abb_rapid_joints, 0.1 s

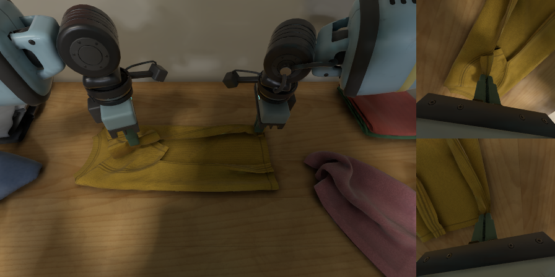R joints 142 29 -113 102 -85 70 -18, 542 -126 36, 15 0 -99, 99 -2 15, 2. L joints 131 39 -93 110 95 -91 3, 484 162 62, 0 3 -100, -93 -37 -1, 3. Torso joints 304. Base. Head 0 52. Camera 221 0 397, 62 0 -79, 0 -100 0
T_ROB_R: MoveAbsJ [142.1,29.2,-113.1,102.5,-85.3,70.5,-18.3], vmax, fine, tool0;
T_ROB_R: g_MoveTo 2.1;
T_ROB_L: MoveAbsJ [131.1,38.7,-93.4,110.1,95.4,-91.0,2.6], vmax, fine, tool0;
T_ROB_L: g_MoveTo 3.4;
Set_torso [303.6];
Set_base [0.0,0.0,0.0];
Set_head [-0.1,52.0];

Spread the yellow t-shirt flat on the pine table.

T_ROB_R: MoveAbsJ [141.7,29.3,-113.5,103.4,-86.6,69.7,-17.2], vmax, fine, tool0;
T_ROB_R: g_MoveTo 0.4;
T_ROB_L: MoveAbsJ [128.9,40.2,-93.8,112.3,93.7,-88.5,7.4], vmax, fine, tool0;
T_ROB_L: g_MoveTo 0.4;
Set_base [-0.1,0.1,0.0];
